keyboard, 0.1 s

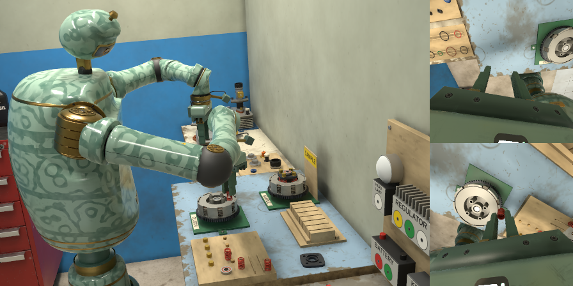R 0 555 1256, 0 100 0, 75 0 -66, 16. L -72 475 1526, 0 100 0, -21 0 -98, 45. Base. Camera 1519, -2 31 95, 100 7 0

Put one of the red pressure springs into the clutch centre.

R> a5 r1 w16 q1 x6
